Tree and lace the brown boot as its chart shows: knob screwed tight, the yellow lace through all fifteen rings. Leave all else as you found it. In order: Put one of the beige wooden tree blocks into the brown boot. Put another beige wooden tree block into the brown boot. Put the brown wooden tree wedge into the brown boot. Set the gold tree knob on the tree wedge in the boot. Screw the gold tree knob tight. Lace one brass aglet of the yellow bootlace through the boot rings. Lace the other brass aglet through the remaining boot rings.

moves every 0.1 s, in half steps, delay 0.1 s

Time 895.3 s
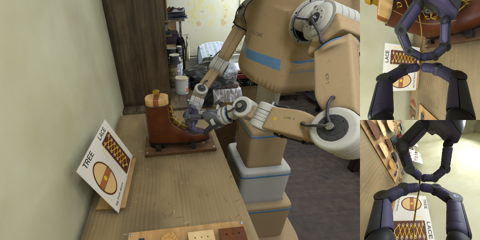C531 R505611418481494402480403510000t500492630i500507631e551585526 L506611417424552538561578516003t500511630i500491631e585566338

Li500496500
Li500499500
L505494496
L513492485
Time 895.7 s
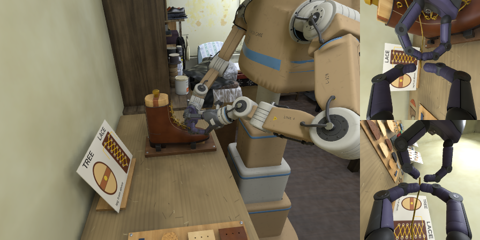C531 R505612419481494402480403510000t500492630i500507631e551585526 L506611416424552539561578516012t500514630i500486631e585566338

R500496510 L513494489496502505500
R497494525502502501500 L503496512494504515500
R490494545503504502500 L495498538494506523500
R484496567504506505500 L488498558493508527500e494554550
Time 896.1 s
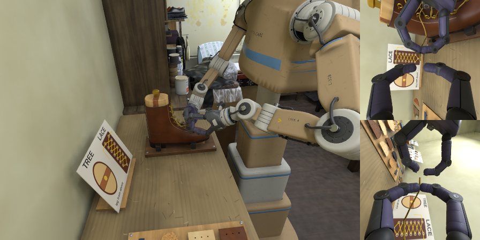C531 R504611422480495402480402509000t500492630i500507631e551585529 L507610416421547539555582512012t500514630i500486631e587567337

R482494576504506508500 L483498569492508529500e488554558
R480494579504506508500 L481498575495510528500
R478494578505506506500 L482498573496510526500
R481494578505508506500 L482500573497508525500
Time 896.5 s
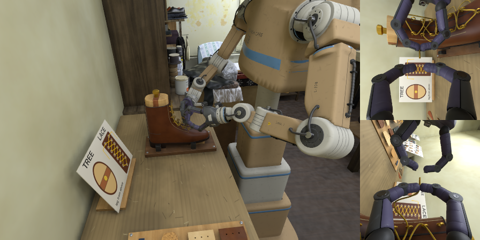C531 R500611438476498403485401506000t500492630i500506631e553586542 L503610431416532543538592505012t500514630i500486631e585578349

R480494579504508508500 L482500573498508523500
R479494581504506508500 L482500576498508523500
R480494576504506508500 L480498572498508523500
R480494579504508508500 L479498574498508523500e471520565
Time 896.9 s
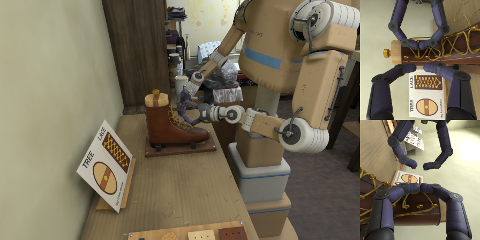C531 R495610456470501404491400502000t500492630i500506631e555584555 L498610448414517547521598502012t500514630i500486631e582586363

R475496569504506505500 L476500564499506519500e468514561
R471498548502504504500 L470502545499504514500
R468500524502504504500 L469504522500504510500
R473500503 L472502502500502507500
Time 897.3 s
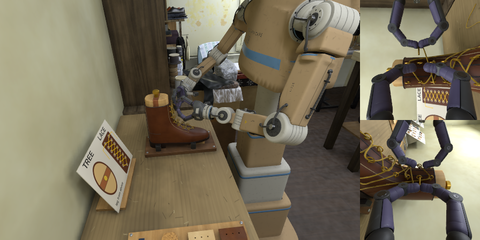C531 R489610469466502406495400500000t500492630i500506631e556581564 L492611460414506551507600500012t500514630i500486631e577589377

R483500493 L481500492
R495498494
R501498498 L502498497
hold
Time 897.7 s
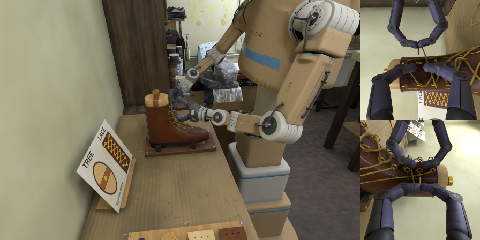C531 R485611468466502406495400499000t500492630i500506631e553580562 L488611460414504551505600500012t500514630i500486631e574589378

hold
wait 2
R501498496
hold
R502498497
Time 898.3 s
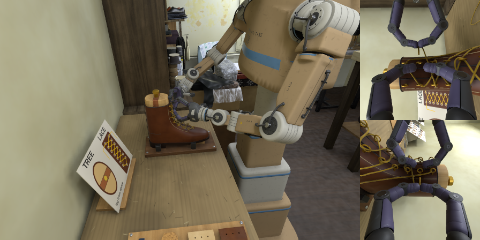C531 R485611468466502406495400499000t500492630i500506631e553580561 L488611460414504551505600500012t500514630i500486631e574589378

hold
hold
R506498492500504500500 L501498498500502500500
R508498486498506499500 L501496498
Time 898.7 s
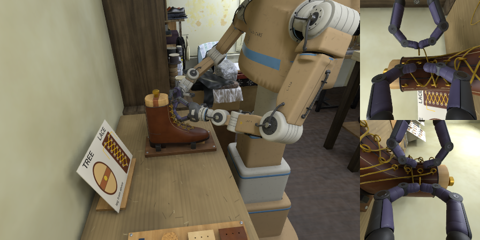C531 R485611468465502406495400499000t500492630i500506631e553580561 L488611460414504551505600500012t500514630i500486631e574589378

R508496486 L502496497500502503500
R505496489 L502496497500504503500
R506496492 L501496498500504500500
R506498492
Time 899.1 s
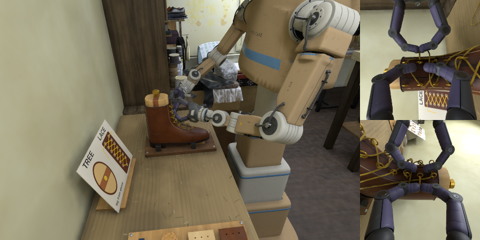C531 R486611465463502407495400500000t500492630i500506631e555582560 L488611459416503553504600500012t500514630i500486631e574589377

R507498487 L501496498
R509498484
R509496484
R508496489
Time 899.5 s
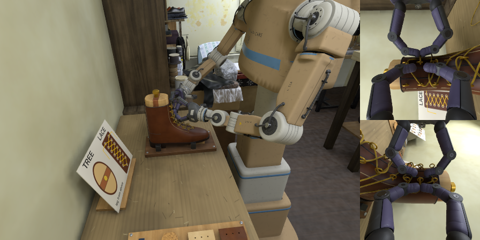C531 R487611463463502407495400500000t500492630i500506631e555582559 L488611459416504554505600500012t500514630i500486631e574588377

R505496494
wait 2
R503498500
Lt500495500i500505500
L504498501
